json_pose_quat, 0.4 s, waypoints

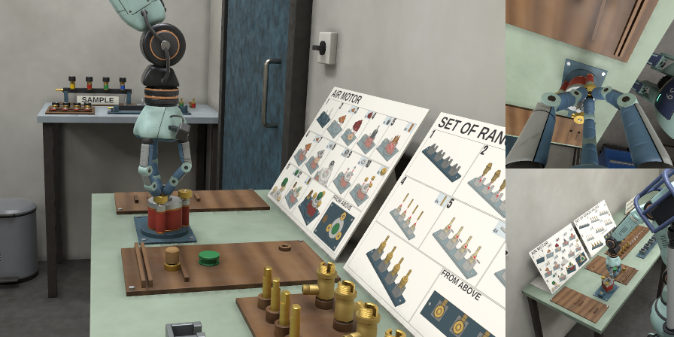R 351 -5 92, 0 0 -100, -97 23 0, 8, tips 0 -12 146, 10 7 146, -10 5 146. Base. Camera 225 -1052 364, 27 94 -22, 96 -26 4
{"arm": {"position": [0.351, -0.005, 0.092], "rotation": [0.001, 0.619, -0.785, 0.001], "gripper": 0.008, "thumb": [0.000, -0.012, 0.146], "index": [0.010, 0.007, 0.146], "middle": [-0.010, 0.005, 0.146]}, "base": [0.000, 0.000, 0.000]}

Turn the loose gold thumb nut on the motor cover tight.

{"arm": {"position": [0.351, -0.005, 0.085], "rotation": [0.001, 0.255, -0.967, 0.000], "index": [0.010, 0.006, 0.147], "middle": [-0.010, 0.006, 0.147]}}
